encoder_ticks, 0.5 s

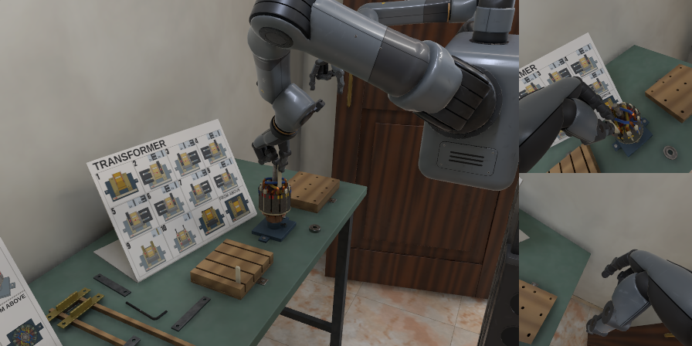R joints 116 117 -119 114 -96 50 -151, 499 -389 316, 0 0 -100, 99 -15 0, 50, tips 16 1 124, 28 91 126, 6 44 75, -13 40 66. L joints 114 57 -119 116 -114 30 -89, 476 16 212, -11 -22 -97, -97 24 5, 0, tips 17 -38 123, 24 -52 125, 6 -45 63, -14 -43 56. Torso joints 727. Base. Camera 16 1016 704, 41 -81 -42, -89 -46 0
3365,3383,689,3341,954,2620,334,50,16,1,124,28,91,126,6,44,75,-13,40,66,3344,2692,694,3373,749,2386,1035,0,17,-38,123,24,-52,125,6,-45,63,-14,-43,56,727,0,0,2048

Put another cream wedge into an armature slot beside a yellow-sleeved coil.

3365,3384,689,3342,954,2620,334,50,16,1,124,28,91,126,6,44,75,-13,40,66,3328,2676,701,3370,713,2397,1057,0,18,-45,121,23,-44,122,6,-45,63,-13,-43,56,727,0,0,2048
